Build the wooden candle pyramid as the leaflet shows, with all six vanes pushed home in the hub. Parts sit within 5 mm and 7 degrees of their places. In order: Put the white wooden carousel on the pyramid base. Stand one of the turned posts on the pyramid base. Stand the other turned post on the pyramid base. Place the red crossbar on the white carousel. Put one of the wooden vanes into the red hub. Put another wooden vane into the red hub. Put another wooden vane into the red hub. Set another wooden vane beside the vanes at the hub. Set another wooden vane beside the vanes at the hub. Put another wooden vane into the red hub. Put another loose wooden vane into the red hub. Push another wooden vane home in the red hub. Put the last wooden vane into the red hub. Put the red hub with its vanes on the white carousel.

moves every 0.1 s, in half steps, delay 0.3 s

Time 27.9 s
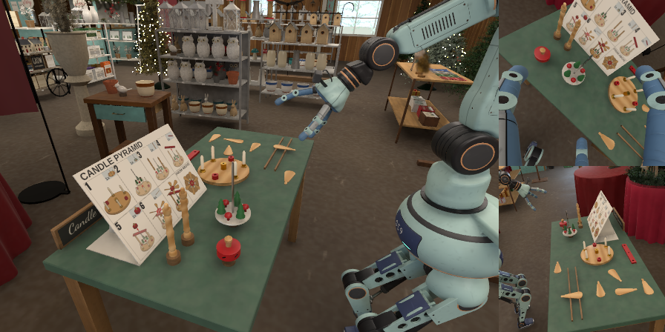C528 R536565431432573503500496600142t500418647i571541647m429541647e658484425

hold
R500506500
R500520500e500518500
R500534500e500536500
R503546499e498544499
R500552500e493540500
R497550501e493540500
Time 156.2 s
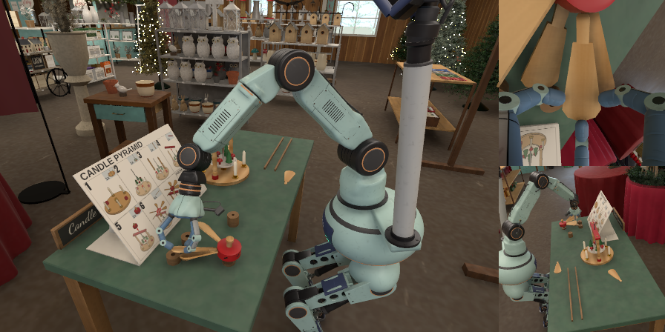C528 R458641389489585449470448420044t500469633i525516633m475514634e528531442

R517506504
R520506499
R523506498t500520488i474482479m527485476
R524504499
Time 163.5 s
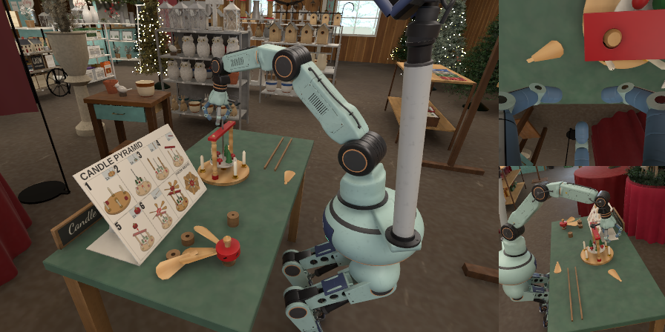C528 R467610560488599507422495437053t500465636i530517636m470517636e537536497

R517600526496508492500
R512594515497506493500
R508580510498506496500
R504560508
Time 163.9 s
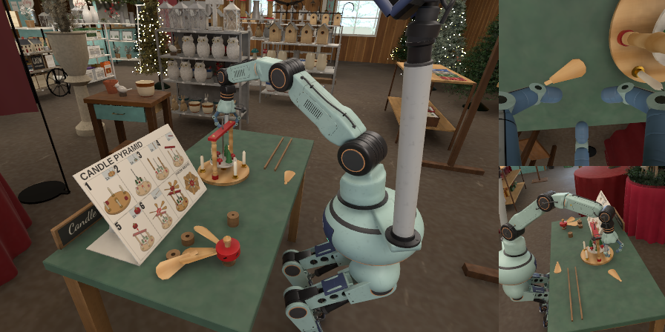C528 R475626573496600502417498445053t500465636i530517636m470517636e535547508

R504548505
R502538501
R500532500
R500518500
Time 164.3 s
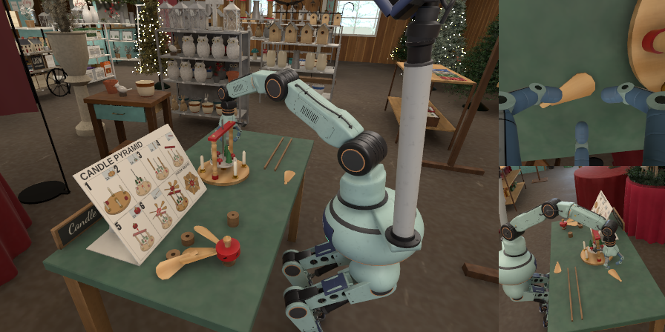C528 R477642575500600500415500448053t500465636i530517636m470517636e533556513

R500506500
hold
hold
R497512501500502500500
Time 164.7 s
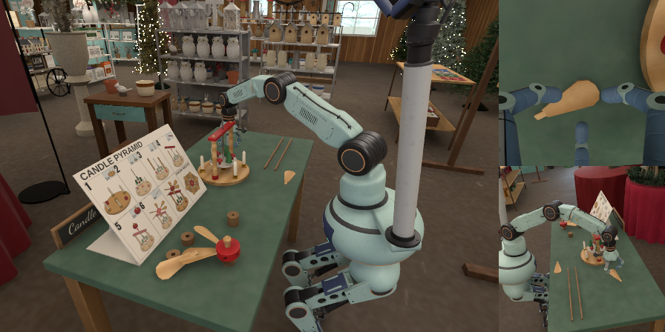C528 R477650576500600500415500448053t500465636i530517636m470517636e532559514

R496522499
R496526499
R496524499498500499500
R498522499
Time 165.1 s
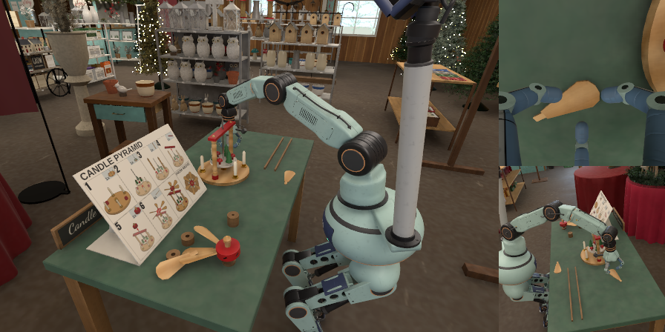C528 R477652576500600500414500449053t500465636i530517636m470517636e532560514

R500520500t500502499i498499497m502499497
R500514500t500503499i497499499m502499499
R499508502t500508497i491495497m509495497
R499506502t500512495i486492494m514492494
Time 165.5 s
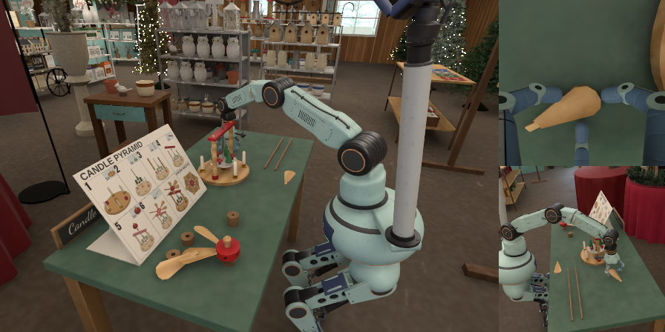C528 R476657576500600500414500449053t500465636i530517636m470517636e530563515

R500506500i487492493m513492493
Rt500506498i494496498m507496497
Ri494496498
Rt500507497i493496497m508495496
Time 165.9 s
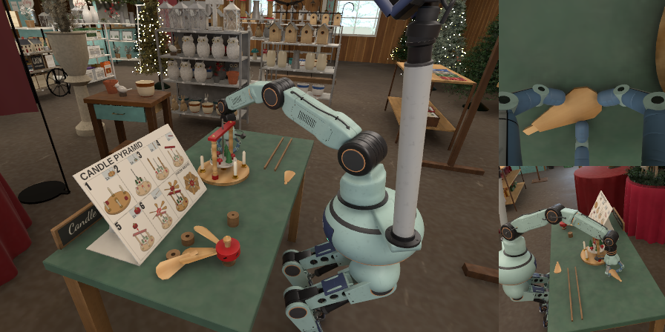C528 R476658576500600500414500449044t500469634i525515633m474515634e530565515

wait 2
R500482500t500508497i492495497m509494496
R500456500t500509496m510494495
R499432497503502502500i491494496m510493495
R501420491504504505500t500510496i490494495m511492494
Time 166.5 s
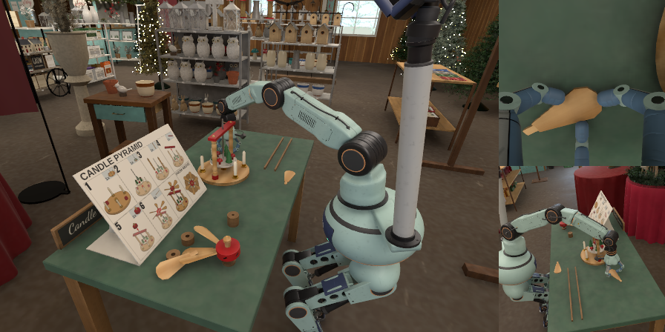C528 R477658576500600500414500449044t500468634i525515633m474515634e530564515

R501406488507506507500
R500396486508508510500t500511495i488493494m512491493
R498390482508508510500m513490493
R498392477508508513500t500512494i487492493m514490492
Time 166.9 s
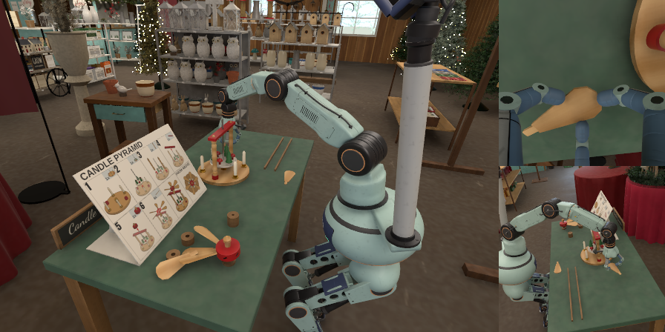C528 R476643575498600502413499451044t500469634i525515634m474515634e532556512

R498396467510510514500
R498400456511512517500t500513493i486491492m516489490
R493412438511512519500
R492422422509514523500t500515493i485490491m517488490
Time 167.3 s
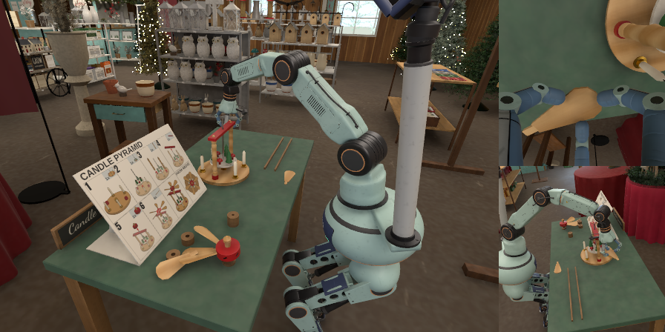C528 R476619571489599509410494456044t500469634i525515634m474515634e538539503

R492434411508514524500
R493442406508514524500t500516492i483489490m518487488
R489448404503514524500
R489452401501514524500t500517491i482489489m519486487
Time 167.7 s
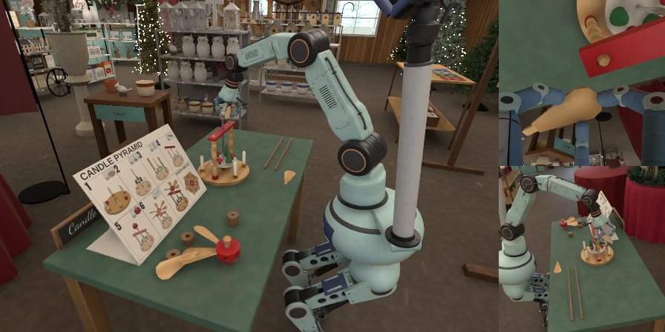C528 R474600556475595519408483465044t500469634i525515633m474515634e548522487

R488460398497514522500
R489470397494512520500t500518490i481488488m521486486
R487484393488512518500
R487498393484512516500t500519489i480487486m522485484
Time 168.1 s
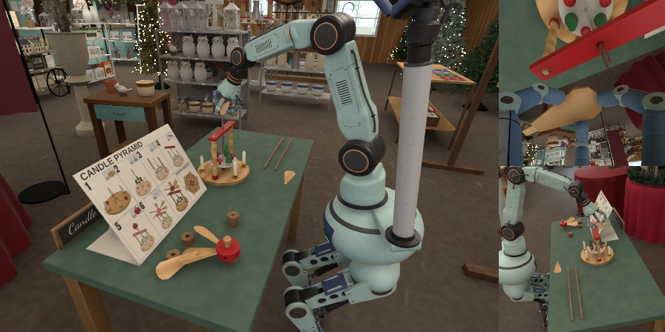C528 R472589535460588526409467474044t500469634i524515633m474515634e560510469

R486508392482512512500
R487516393480512508500t500520488i478486485m523484483
R487526393478510507500
R487532397478510504500t500521487i477485484m524483482
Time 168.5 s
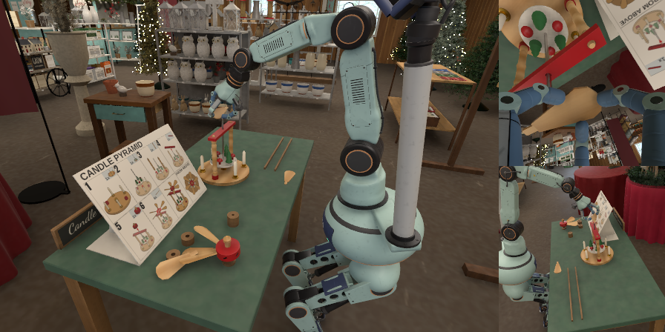C528 R469586512451584523413453486044t500469634i525515633m474515634e571506459

R487536397478510504500
R487538397478510504500
R488540398478510504500
R488542398478510504500
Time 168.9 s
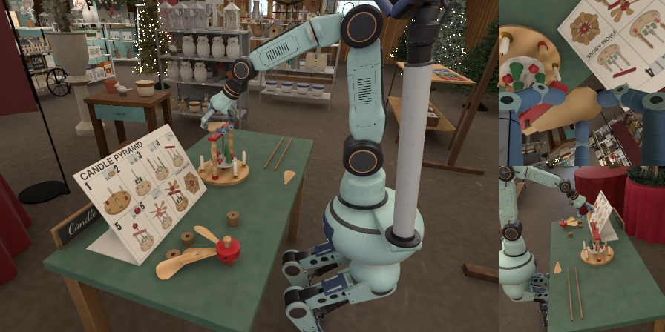C528 R467591491449585516414449499044t500469634i524515633m474515634e575505456

R487542400477510502500
R487542397477510499500
R487542397476510496500
R487542397476510493500
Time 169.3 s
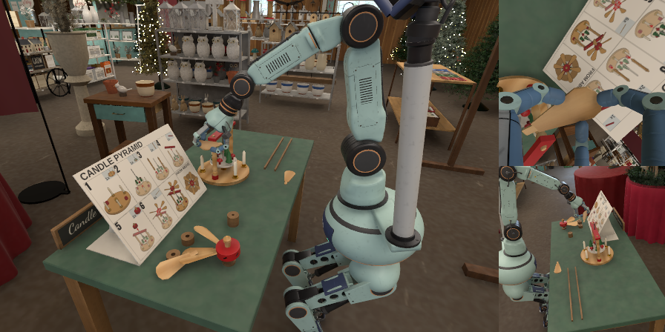C528 R464601466447585506417447516044t500469634i524515633m474515634e573505456

R486542399473510489500
R484542401472510484500
R484540401473510479500
R485540403472508477500
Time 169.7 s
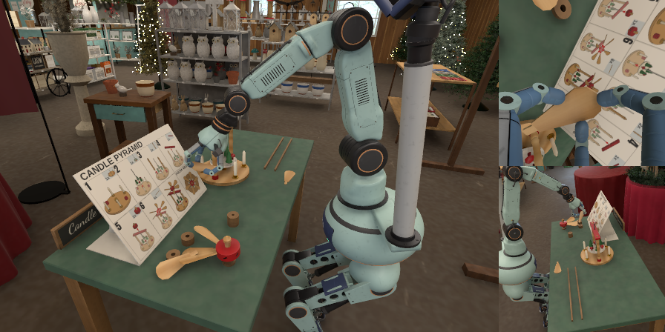C528 R461610444450587495417454532044t500469634i524515633m474515634e566507455

R486538409474508473500
R484536415476506472500
R485534418477506470500
R486532421477506470500
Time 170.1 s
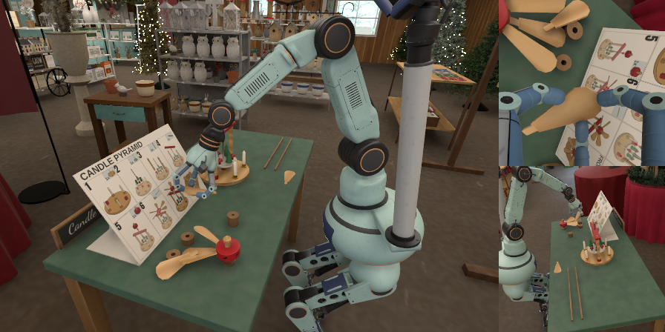C528 R459619422464591481414475545044t500469634i524515633m474515634e554512451

R486532423478506468500
R487530426481506468500
R488532427481504468500
R489532430482504469500
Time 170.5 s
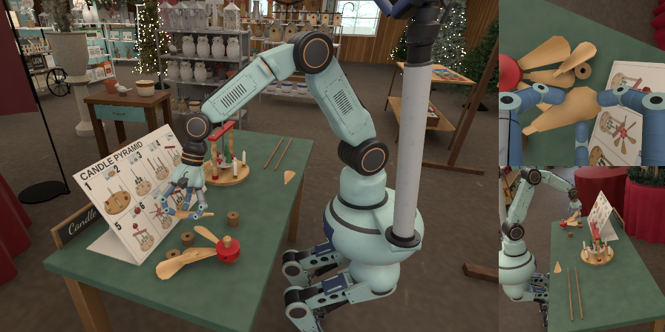C528 R457626404484593467414503552044t500469634i524515633m474515634e540521446

R489528437484504470500
R491526446486504474500t500522487i478485485m524482482
R497528465492502483500
R504532483497502491500
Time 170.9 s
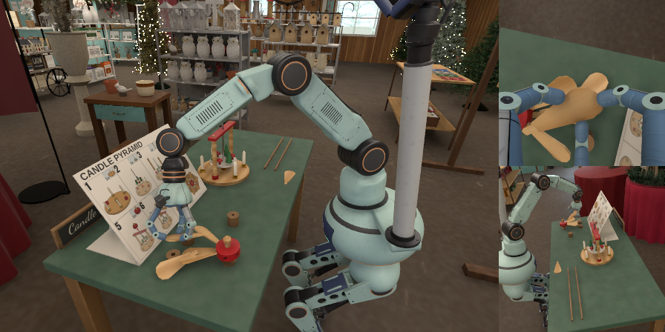C528 R455632388505590456421530553044t500469634i524515633m474515634e526534440

R509532497
R511534502497500501500
R511532505
R508528506500500500500
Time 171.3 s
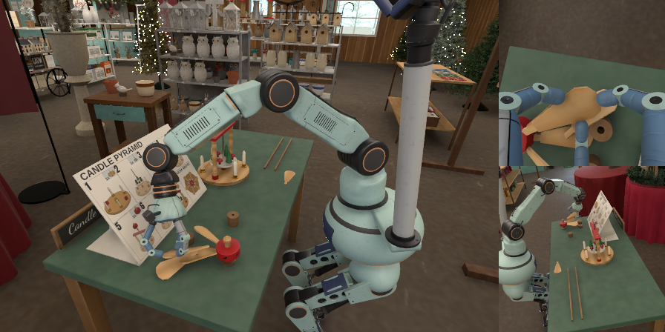C528 R455638381514586452426541552044t500469635i524515634m474515634e519544437

R505516503
R502506501
Rt500523486i480487486m525481481
hold
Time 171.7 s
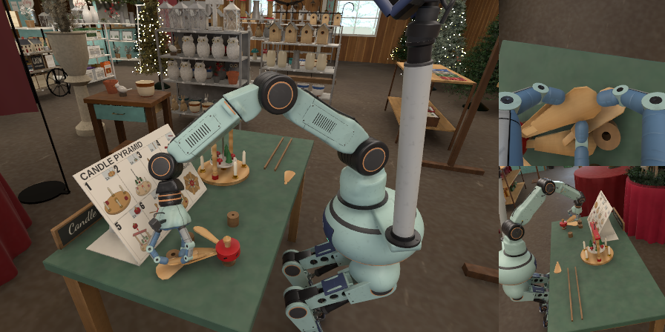C528 R457645382514586451426542552043t500469635i524514634m474515634e518545437

hold
R502498501501502503500
R502494504503502507500
R504494505
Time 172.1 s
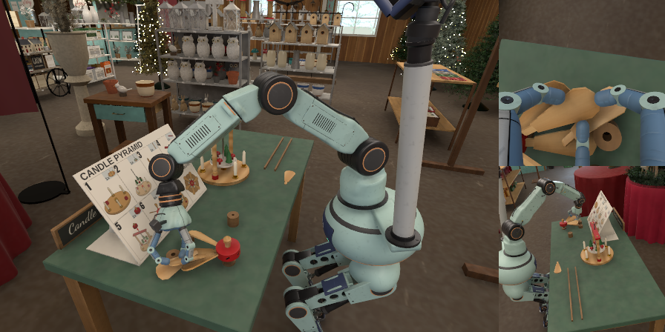C528 R457645382514586451426542552043t500469635i523512634m474516634e518546437

R505498503t500523485i481489487m524479480
R508500503
R508498503501500503500
R506492502497500508500
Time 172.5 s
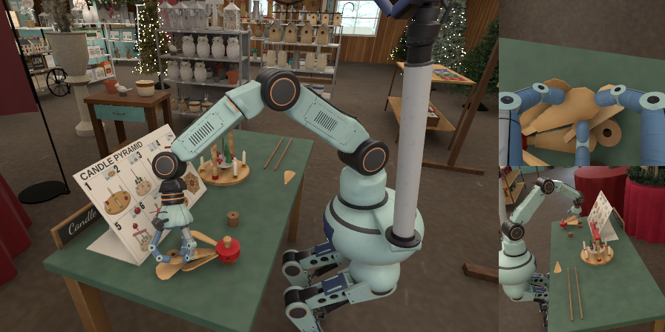C528 R458645383511587452425539553043t500469635i523512634m474516634e519543437

R508488503495500511500
R509486504494500513500
R511486505494500513500
R511490505i481489487m523477480
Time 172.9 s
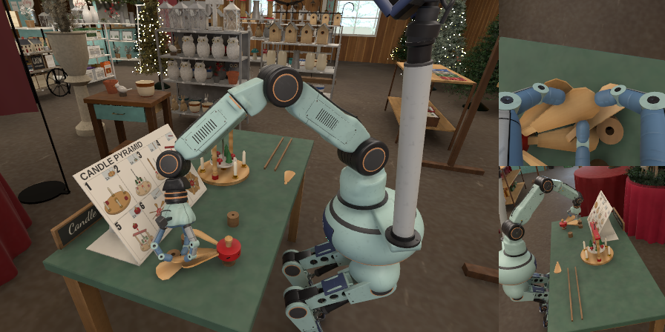C528 R459643383508587451424537553043t500469634i523513634m474517634e521541438

R508496503499500502500
hold
R506500502500500500500i479490487
hold
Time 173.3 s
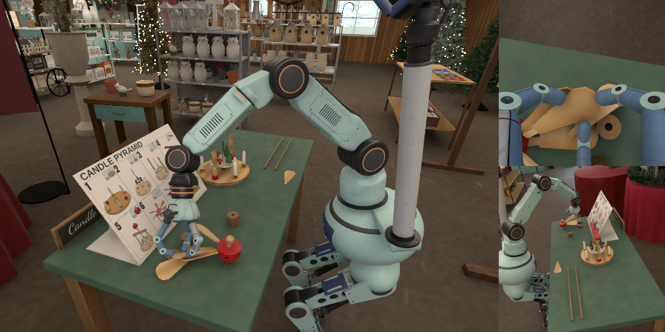C528 R460641384502585448421533552043t500470634i524513634m475518634e525536440

Ri480491487m522475479
R503502499
R497500498
R489498495
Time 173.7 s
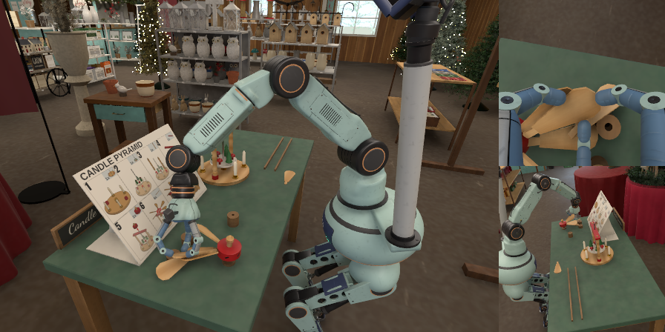C528 R460641384501585448421533552043t500470634i524513634m475518634e525535440

R483496493
R487498494
Ri482491489m523475478
hold
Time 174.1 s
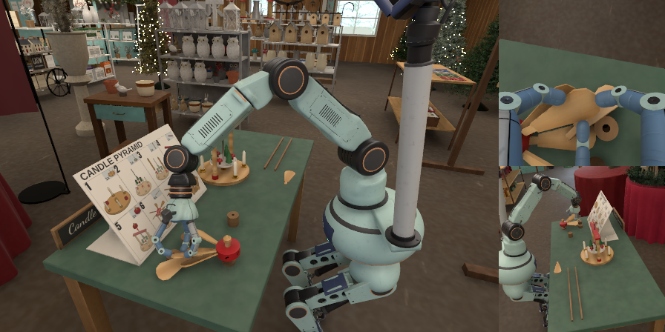C528 R458640383502585448421533552043t500469634i522514634m474517635e524536439

hold
R501504496501494498500t500521487i484490490
R502508489503490495500
R503512485503488492500
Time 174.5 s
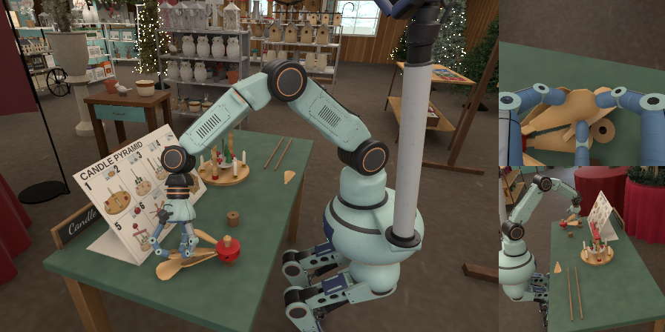C528 R457640383502585448421533552043t500469634i521515634m473516635e523537439

R504512486503486492500
R503510488504486493500
R504510491504488493500
R502508494
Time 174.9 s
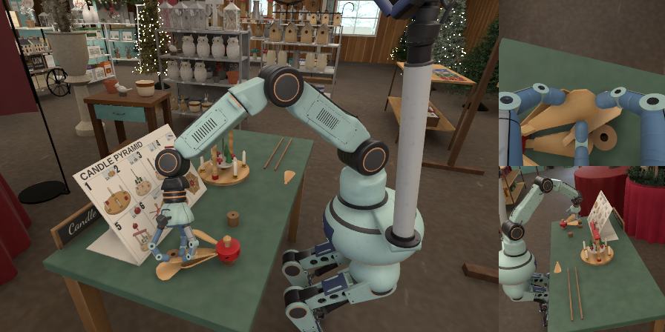C528 R458642380509586450419536546043t500469634i521515634m472515635e521541437

Ri486490490m525476476
R501500498
hold
hold
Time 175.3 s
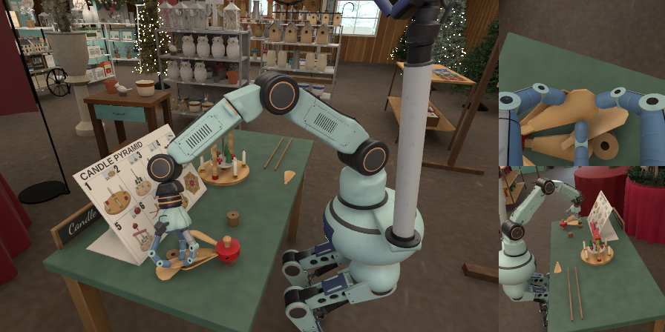C528 R458644379516587453417538542043t500469634i521515634m472515635e519545435

R500502500502498501500
R500504500503496502500i487490491
R500504500502496504500
R502504501
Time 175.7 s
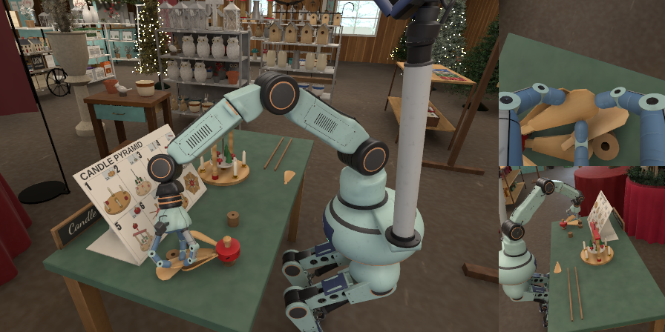C528 R459644379516587453417538542043t500469634i521514634m472515635e519545435

R504504501
R506502502
R505498503
R505496503499500504500
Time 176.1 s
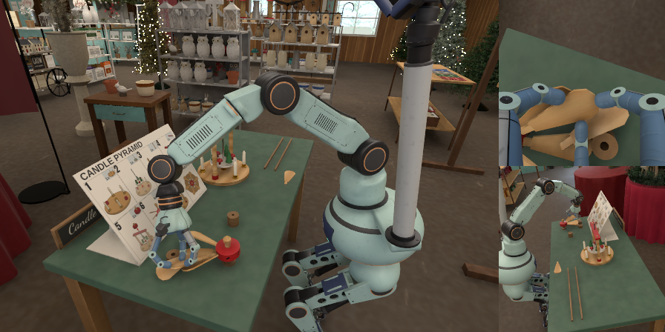C528 R459644379516588455416536540043t500469634i521514634m472515635e519545434

R508492503497500508500i488490492m526476475
R509486504497498512500
R511484505496500514500
R511486505496500514500
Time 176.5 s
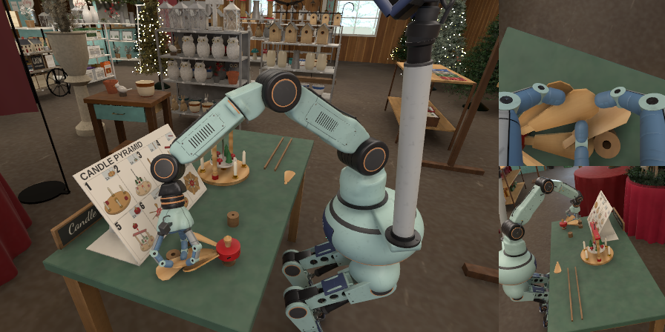C528 R460644379514588454415535540043t500469634i521514634m472515635e520543435

R509492504497500508500
hold
hold
R500502500
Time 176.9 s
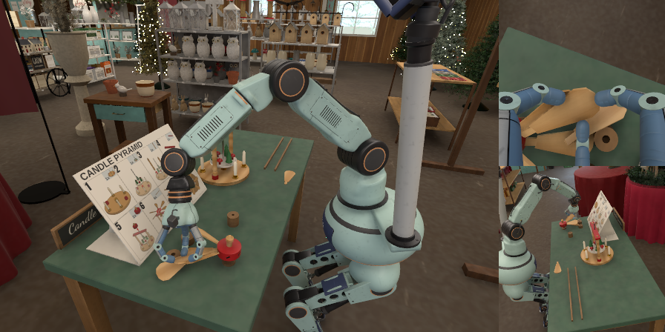C528 R461641380505587451412527539042t500469634i523513635m474516635e524537437

R495500497t500522487i486493491m523474475
R487498494
R484496492
R489498495t500522487i487493492m523475476
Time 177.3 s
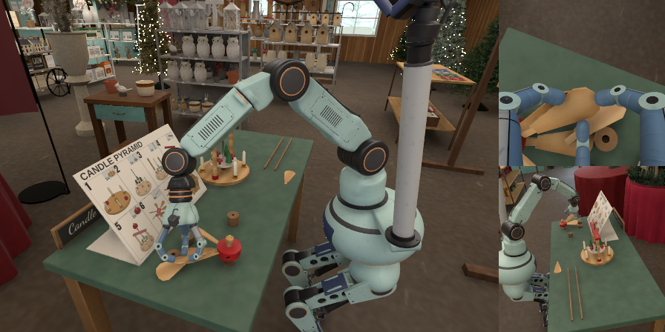C528 R461641380505587451412527539042t500469634i523513635m474516635e525537437

hold
hold
hold
R499508497499500494500
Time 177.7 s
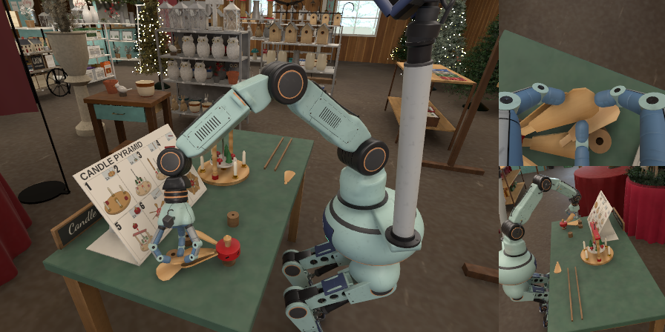C528 R459640379506587451412527539043t500469634i522513634m473516635e523538436

R501514496499498487500
R501518496498498484500
R502516497498498484500
R501510498499500490500
Ri488493493m523476477
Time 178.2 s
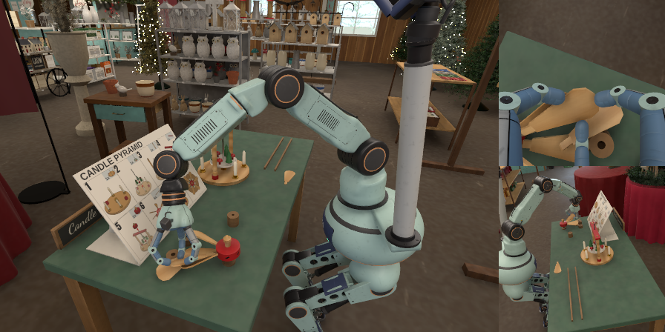C528 R459642378511586451413533538043t500469634i522513634m473516635e521541436

hold
hold
R503504499502500501500
R503506499504500501500
R504506501
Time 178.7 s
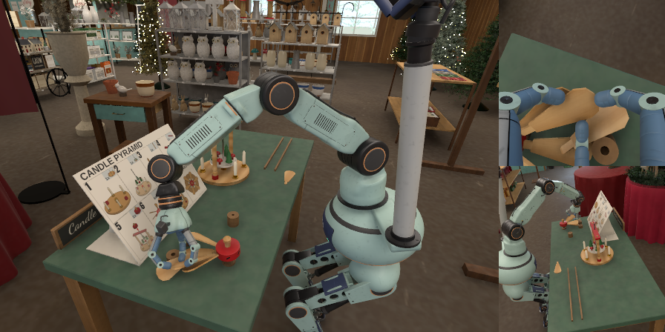C528 R459644378516586451416538538043t500469634i522513634m473516635e519545435

R506504502
R508500503t500524486m525476475
R508496503499500504500t500523487i487492488m525477476
R507490504497500508500i491494492m524477478
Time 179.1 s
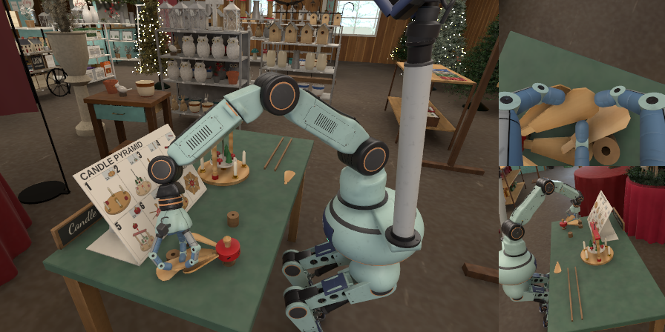C528 R459644378516586453416537539042t500469634i522513634m473516635e519545434

R507486504495500511500t500518490i498499498m516477484
R507484504496500514500t500522488i501501503m510481491
R509486504497500512500t500518489i506504506m496489504
R506490502497500508500t500506500i498501503m505501502
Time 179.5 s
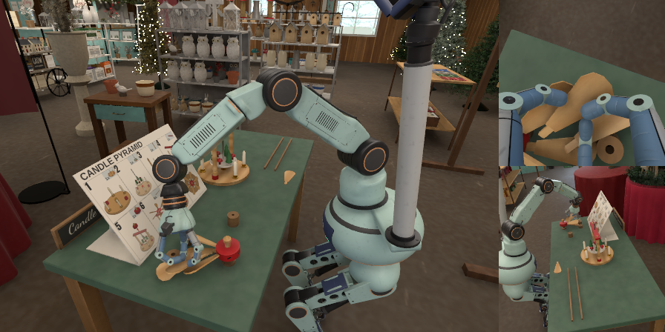C528 R461644379514587452414535538020t500472633i505503622m486515628e521542435

Rt500496508i504503509m498506509
R500500500t500498508i502501507m499505508
Rt500500505i501501505m499502506
Rt500504502i498499502m502499502
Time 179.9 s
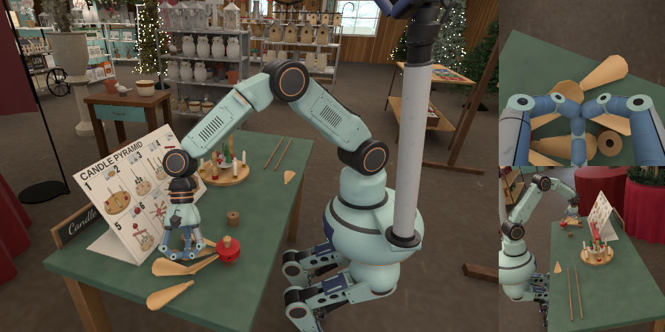C528 R463641379507586449412529537002t500490625i507504626m491501625e524537437

Rt500505500i496498500m504498500
Rt500500501i501500500m500501500
R500486507502502501500t500484501i514508500m486508500
R502464518501504503500t500476502i523513503m477513503
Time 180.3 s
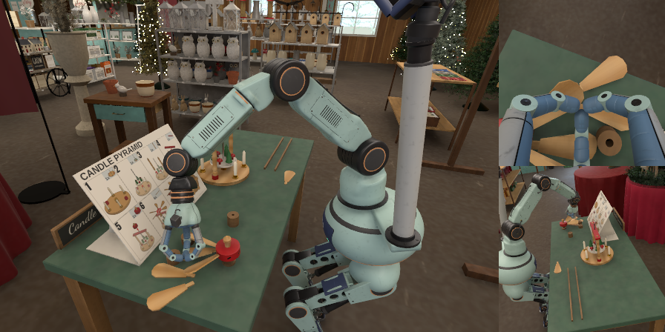C528 R463641379507586449412529537005t500489633i509505632m491505633e525537437

R507454548503510507500t500478503
R513460578505518511500
R516472599506522513500t500495501m495503501
R518486606504524515500
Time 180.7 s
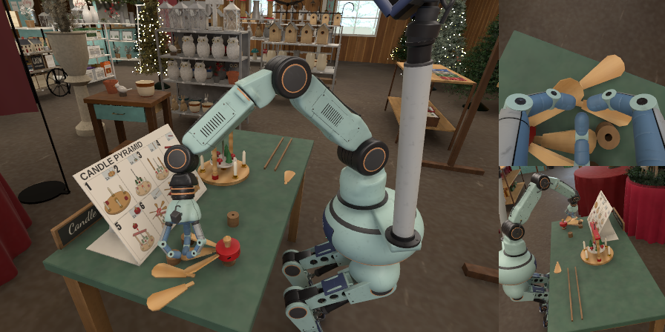C528 R463637381505586449412528539026t500478634i518510633m482510633e527534438

R520494607503524517500
R521496605503524517500t500500499
R523498606504524515500t500499500
R526500606504524515500
